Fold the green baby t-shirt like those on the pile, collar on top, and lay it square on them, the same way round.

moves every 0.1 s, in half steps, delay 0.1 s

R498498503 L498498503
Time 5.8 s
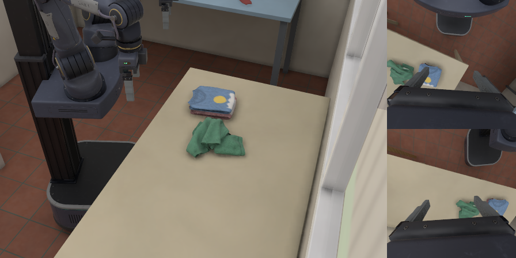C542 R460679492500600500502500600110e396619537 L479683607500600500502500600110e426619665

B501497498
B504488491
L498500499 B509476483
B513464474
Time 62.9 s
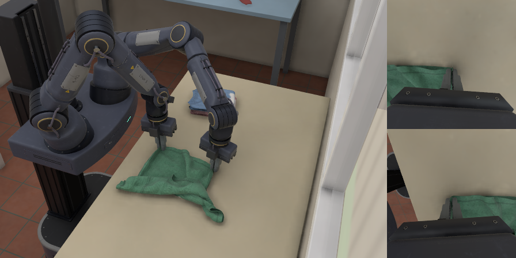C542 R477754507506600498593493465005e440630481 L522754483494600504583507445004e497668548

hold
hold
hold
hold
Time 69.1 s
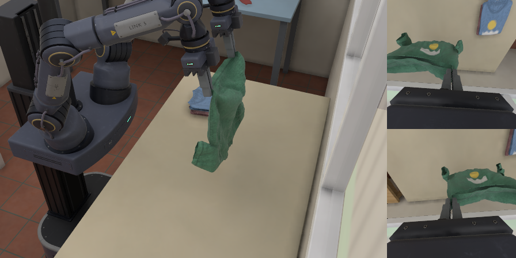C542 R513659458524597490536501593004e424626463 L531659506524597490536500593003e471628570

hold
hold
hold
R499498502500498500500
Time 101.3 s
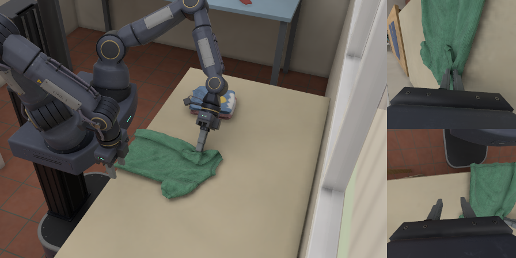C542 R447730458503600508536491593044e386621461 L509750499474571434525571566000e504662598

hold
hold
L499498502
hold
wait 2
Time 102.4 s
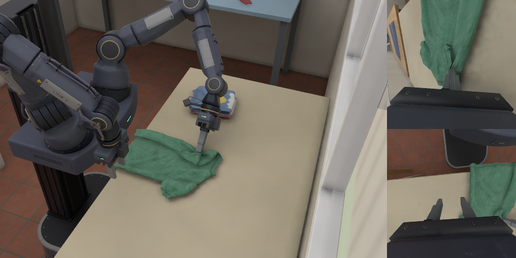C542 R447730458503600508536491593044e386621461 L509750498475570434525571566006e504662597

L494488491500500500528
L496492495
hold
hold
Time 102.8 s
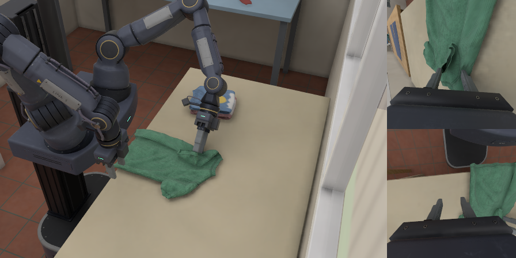C542 R447730458503600508536491593044e386621461 L508747496475570434525571566048e503661596

L499500502
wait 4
L497502498511500495504
L496504495520500492508
L495502494524500490500
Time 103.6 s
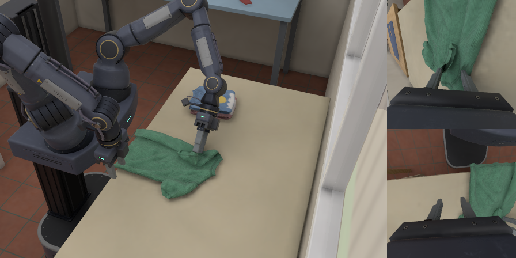C542 R448730458503600508536491593044e386621461 L508748496476574437527567569048e503659594

L495502494524500490512
L495504494527500490500
L496508495527500490507
L496506495527500490500
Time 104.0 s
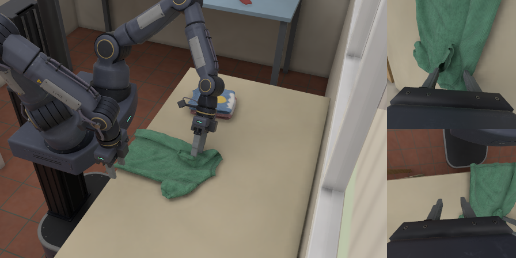C542 R447730458503600508536491593044e386621461 L507748494482586452531552580064e497650581

L496508495526500491505
L496508492524500490500
L495508494524500490506
L495508494524500490500
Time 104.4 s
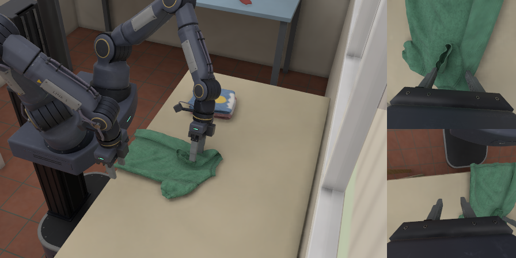C542 R447730458503600508536491593044e387621461 L507749492488594468534534588075e491645568

L496510495524500490505
L497508493524500490500
L495508494521500491505
L495508494519500491500
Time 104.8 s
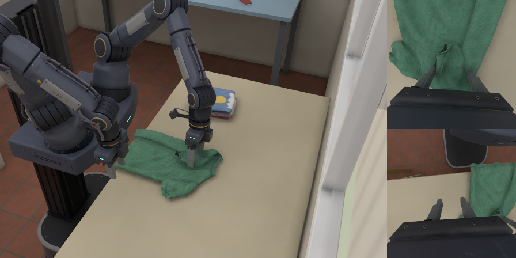C542 R447730458503600508536491593044e386621461 L506751491494599485535516592085e484644556

L497508498516500494500
L497506498513500495500
L498504499511500495500
hold
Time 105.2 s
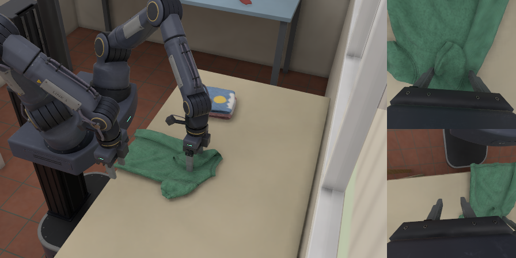C542 R447730458503600508536491593044e386621461 L506753490499600497536503593085e480645548

hold
L499500502
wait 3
R498500506 L497494500500500500507
R499502509 L497490500499500502511
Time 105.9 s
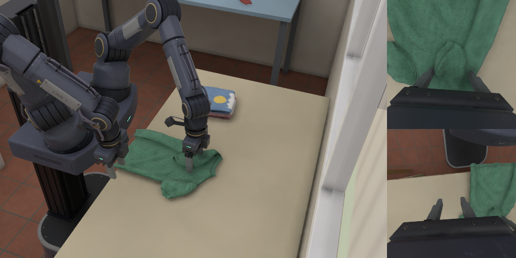C542 R447730458503600508536491593044e386621461 L506753490500600499536501593085e479645546

R498502513499500502500 L498486499
R499502516 L498482499498500499509
R497502518 L497478498
R498504520 L497474498500500500492
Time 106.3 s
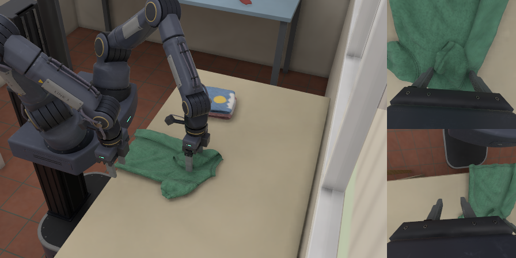C542 R447731460502600508536492593044e387621460 L506750489499600498536502593096e479644547

R500504522500500503500 L497470493502500501494
R500506522 L495466489500500500494
R497506522 L492466487501500498500
R497506525 L491466489501500498492
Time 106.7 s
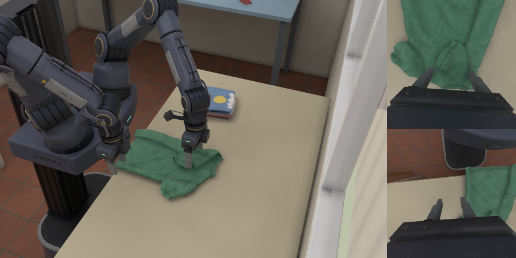C542 R447732464501600508536492593044e388622459 L505744487499600499536501593088e477642547

R499504526499500502500 L492470487
R500506524500500503500 L493476485502500501496
R497506525 L491484481
R497506525 L487488476501500498494
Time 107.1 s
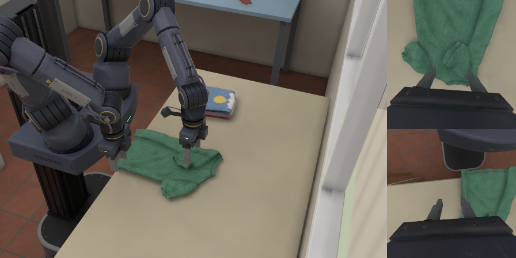C542 R447734469500600508536492593044e390622458 L504738484500600500536500593076e475641546

R497506525500498503500 L483488471501500498500
R497506525 L481488467503500500495
R498506523 L482490463503500500500
R498504523499500502500 L479490461501500498495
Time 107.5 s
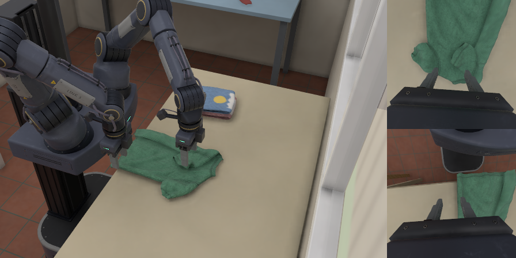C542 R447735473498600509535492593044e393623456 L501736478500600501536499593065e473643542

R498504523 L479490461501500498500
R498504523 L477492460503500500495
R498504520502500501500 L480492459
R500504517 L480494462501500498497
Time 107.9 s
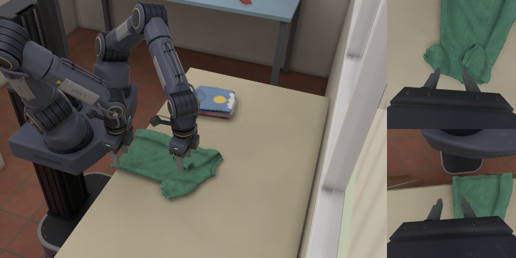C542 R447737478497600508535493593044e395623455 L497734469501600503536497593055e470646535

R499504516 L482494466501500498500
R498502513499500502500 L483494471
R499502512 L488494479
R500502510 L490496486501500498500
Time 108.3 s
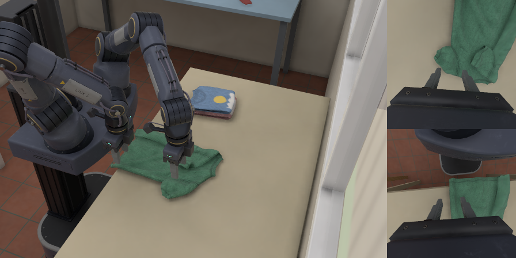C542 R446738481496600509535493593044e398624454 L493733461502600504536495593052e467651529

L495498494
R498498503 L496500499500500500500
hold
L500498503
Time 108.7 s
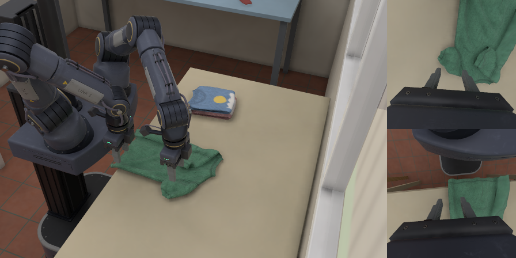C542 R447738482496600508535493593044e399624453 L492733459502600505536495593052e466652527

R499500502 L499500502500500500497
R498508503 L495510497
R495518504500502497497 L491524489
R493526503499500494500 L487538481500500500495
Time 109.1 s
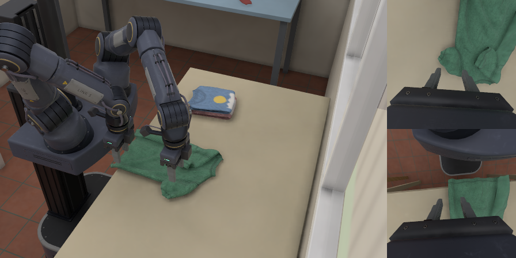C542 R446739482496600508536493593044e399625453 L491734459502600505536495593052e466653527

R493530503497500493500 L483544479501500498496
R493532503497500493500e524514483 L483546479
R493534503497502493500 L482548480
R493530503 L487542484500500500500
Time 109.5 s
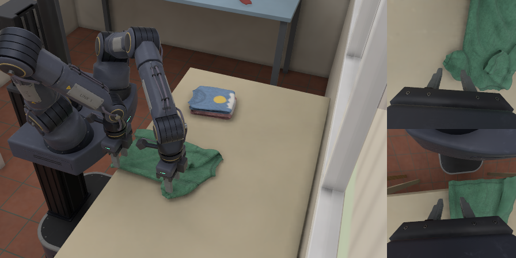C542 R445745482500600507535493593041e403626451 L489743454502600506536494593045e464659522

R495524504 L490534490
R498520503498498499500 L495524497
R498518503 L497518500
R499514502 L499514502
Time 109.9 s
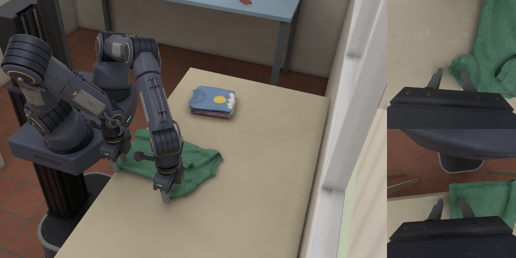C542 R444751482502600507536493593041e409629448 L487751451502600506536493593045e464665518

R499512502 L500512503
R499510502 L500510503
R499506502 L500506503
R499504502
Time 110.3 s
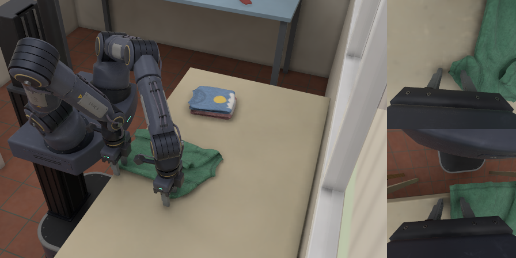C542 R444754482502600506535493593041e413630447 L487754451502600506536493593045e464666518

hold
hold
R499502502501502498495 L498502503501500498494
R499502504 L499502504
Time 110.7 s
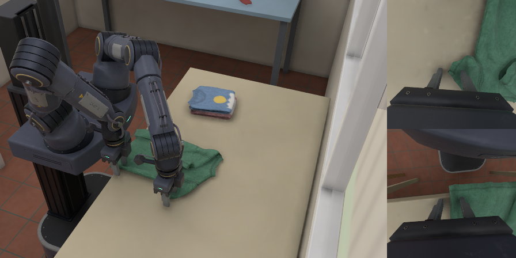C542 R444754482502600506535494593041e413630447 L487754451502600506536494593045e464666518

R500504507502500501491 L500502507500500500489
R501504508 L500502510
R504502512503500500493 L502502511502500501484
R504502512 L502502511
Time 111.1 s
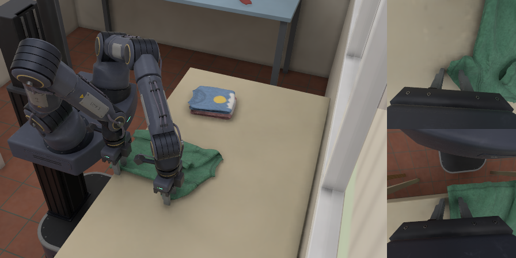C542 R444754482502600506536494593028e414630448 L487754452502600506536494593030e464666518

R500502510501500498496 L501502508501500498493
R500502510 L502502511
R501502508500500500494 L500502510500500500496
R501502508 L501502508
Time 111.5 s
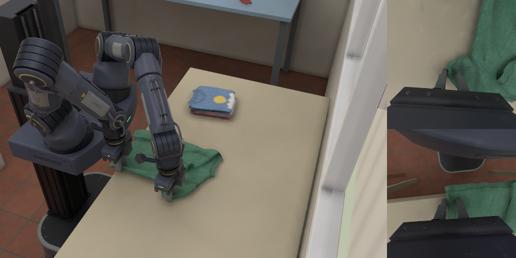C542 R445754484503600506536493593018e415630448 L488754453503600506535493593018e464665519

R501502506500500500497 L501502508500500500495
R500502507 L501502508
R500502507500500500493 L501502508500500500494
R501502508500500500493 L502502511500500500494
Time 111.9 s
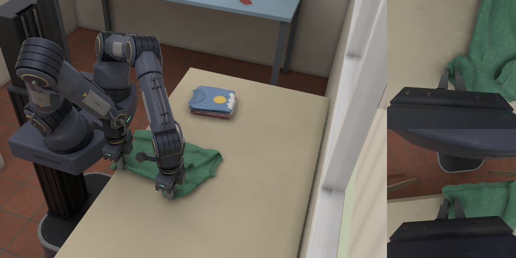C542 R445754485503600506536493593008e415630448 L488754454503600506535493593007e465664519

R501502508 L502502511
hold
hold
hold
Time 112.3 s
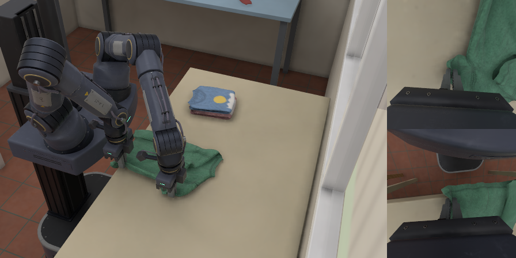C542 R446754486503600506536493593005e416631449 L488754455503600506535494593005e465663520

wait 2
R500500503497500500500 L499496504497500500500
R500496503493500503500 L501488506493500503500e514488515
R499494504492500504500 L500480507492500504495e517480521
R499492504492500504495 L501476508490500503500
R499490504489500505500 L501474508488502504500
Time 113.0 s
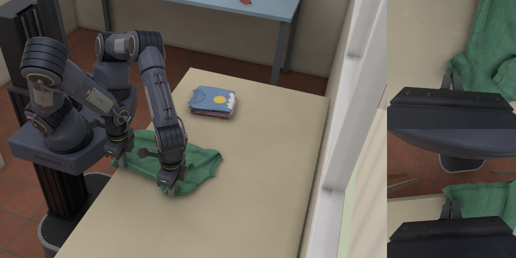C542 R446753486501600503536497593004e418630450 L489752456501600503535497594004e467660523

R501488506488500504500 L502474511488500504500
R501486508487500505500 L504472515487500505500
R500486510487500505500 L505470518487500505500
R502488511487500505500 L507470525485500507500
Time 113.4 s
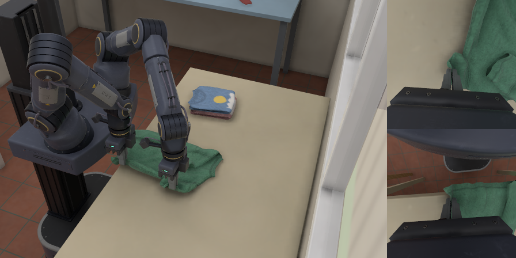C542 R446751487498600495536506593003e421629453 L489747458498600494536506593003e470654529

R504488512487500508500 L508472527485500507500
R505488513485500507500 L511472532485500507500
R506488516485500507500 L512474535484500506500
R505490518484500506500 L514476539484500506500
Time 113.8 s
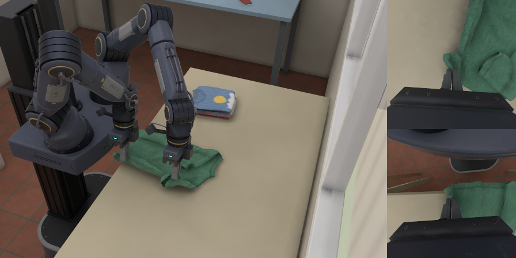C542 R447749489493599485536516592003e426630456 L491741463494598484535517592003e474647539

R505490518484500506500 L515480542484500506500
R505492518484500506500e540514523 L515484542484500506500
R506494519485500507500 L515488545483500507500
R506496519484500509500 L515492545483500507500
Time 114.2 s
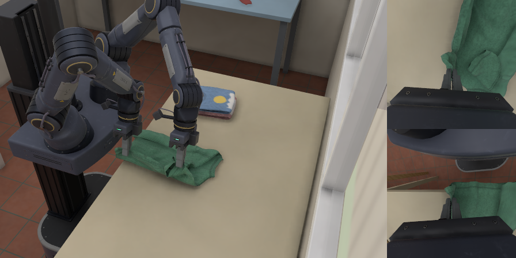C542 R448747492489596474535528589003e433631462 L494737471490595472534530589003e479641552

R503496519484500509500 L515496545484500506500
R503498519484500506500 L513500544484500506500
R505500518484500506500 L515504542483500507500
R506502516484500506500 L514510539484500509500
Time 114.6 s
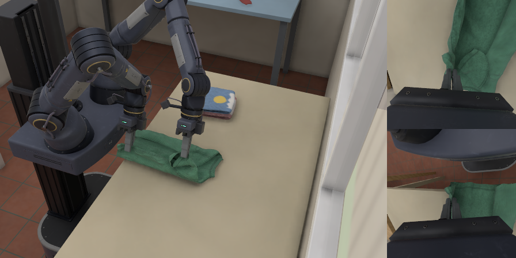C542 R450746496484592463533540586003e442634469 L498736481486591461533542585003e484640565

R504504515485500507500 L514512536485500507500
R502506514485500507500 L510516531484500506500
R502506511487500505500 L508518527484500506500
R503506510487500505500 L507520525487500505500
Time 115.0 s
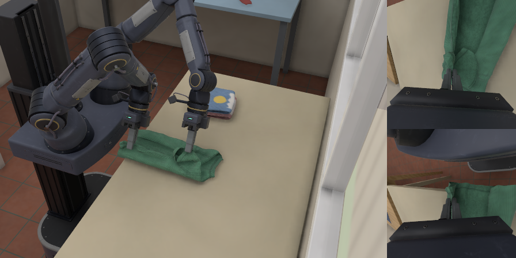C542 R451747499479586454531551581003e450638477 L501739488481585451530553579003e491643577

R501508508487500505500 L506520519487500505500
R500508507488500504500 L504522515487500505500
R499508504488500504500 L504522512488500504500
R500508503489502505500 L501522508488500504500
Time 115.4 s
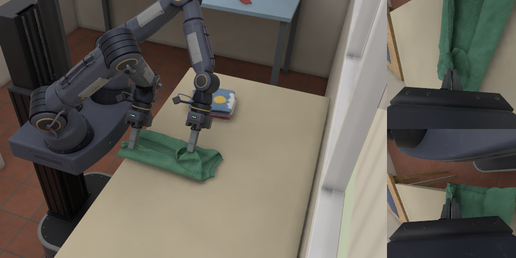C542 R452749501476580446529559575003e455642484 L503743492478579442528562574003e497649586

R499508502489502505500 L501520506489500505500
R499506502492500504500 L499518504490500503500
R499506502493500503500 L499514502492500501500
hold
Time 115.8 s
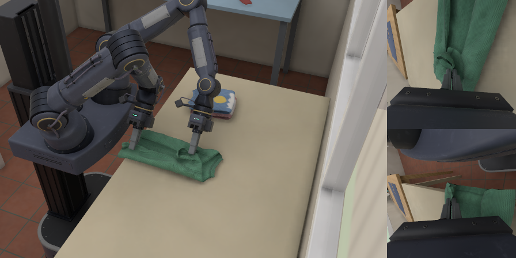C542 R452750502473575440527566570003e459646488 L503748494476573436526568569003e501657591

L498500499499500502500
hold
hold
hold
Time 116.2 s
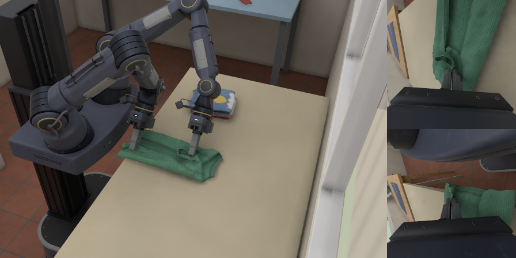C542 R452751502473574439527567569003e460646490 L503749494475572435525570567003e503659592

hold
R497500498
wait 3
R498496496500500500516 L497498498500500500512
R496494495 L496496495
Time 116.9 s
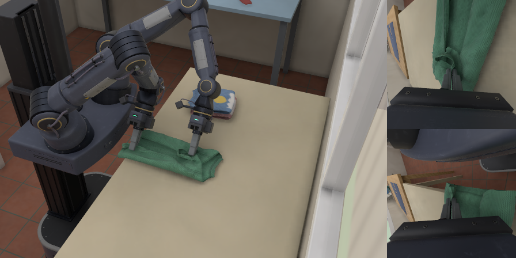C542 R452751502473574439527567569003e460646489 L503749494475572435525569567003e503659592

R495492494 L496494495
R496494495 L497494498
R498494499 L499494502
R500496507 L501494506
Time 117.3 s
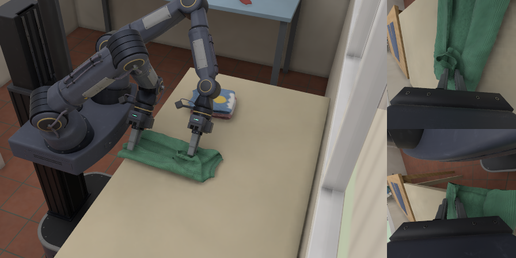C542 R451750501473574439527567570019e459645488 L503748493475572435525569567015e502658592

R502496514 L504494512
R505496518 L503492517
R505494518e507508507 L505492518
R505494518 L506490516
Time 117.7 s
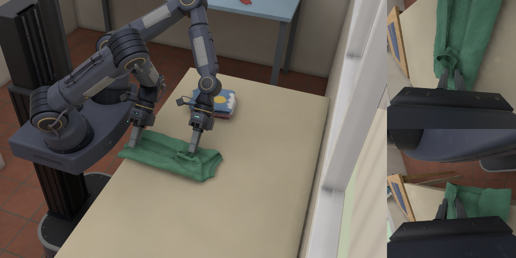C542 R452749504473574439527567569019e459645490 L504747496475572435525570567015e502658594

R506494516 L506490516
R504492515 L503488517
R504490512503500500500 L503484517501500498500
R502486511507500497500 L505480518504500498500
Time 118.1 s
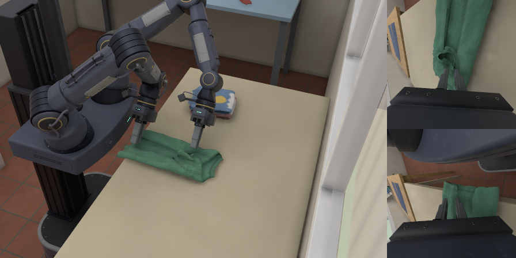C542 R454748507473574439527567569019e459646491 L505745500475572435525569567015e501656597

R502482511512500494500 L506476519508500496500
R502480511515500493500 L506472519511500495500
R502478511517500493500 L505470518512500496500
R504478512519500494500 L505472518512500496500
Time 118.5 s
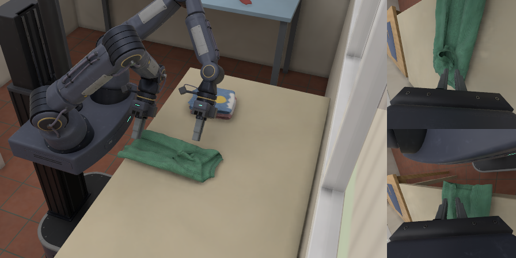C542 R455744510476580446529559575019e456642488 L507740504477576439527565571015e496650598

R501482508513500495500 L502478514511502495500
R501486506511500495500 L502482511508500496500
R501486496511500495500 L501490506504500498500
R499482487515498493504
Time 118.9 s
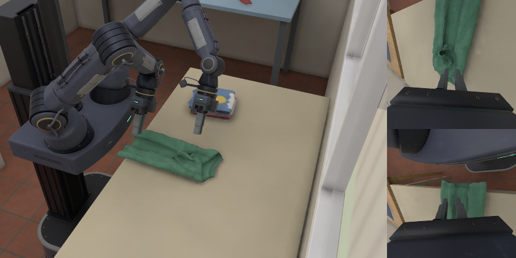C542 R456740511479586454531550581019e451638483 L508735507479581444529559575015e492644597

R499474480517498490500
R500468476520498489507
R501468471521500491500e433474436
R502470470522500489500e425476436
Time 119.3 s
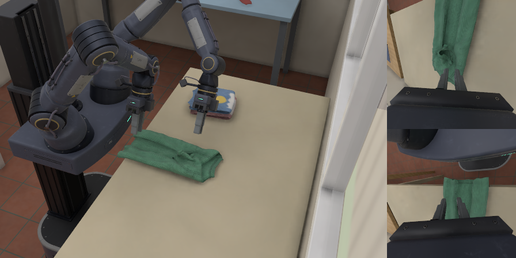C542 R456735507485593466533537587026e441632473 L508735507479581445529559575015e491643597

R503476468521500488500
R503482468520500489505
R506488463517498493500
R511494456519498494500
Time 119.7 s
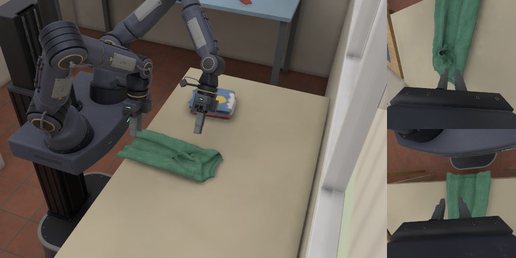C542 R457731500493598480535521591031e426627462 L508735507479581445529559575015e491644597

R517496448519496494500
R522498444516494494504
R529496437516492494500
R531496434517492493500
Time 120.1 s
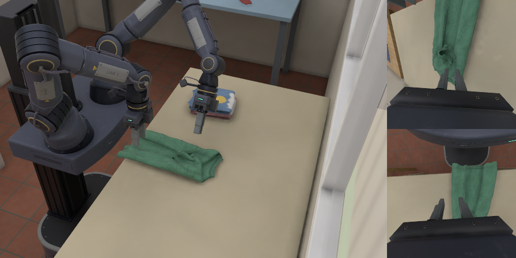C542 R461730489497600493532507594035e413626455 L508736507479581445529559575015e491644597

R534496431517492493500
R534498431515490493504
R536498435515490493500
R532498440513490495500
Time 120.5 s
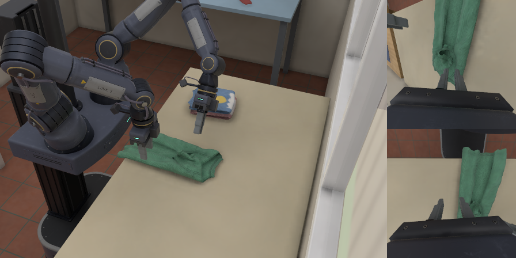C542 R469730474502600506526494596039e406627450 L508736507479581445529559575015e491644597

R528498446512490494500
R525498454509492494500e500520473
R521498463506494495500e501518474
R514498473505496496500
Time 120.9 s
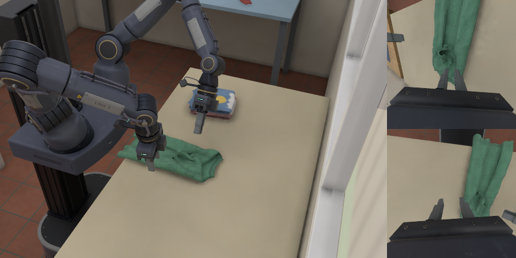C542 R475729463505599514520485597039e405630445 L508736507479581445529559575015e491644597

R505498486
hold
R499498502
hold
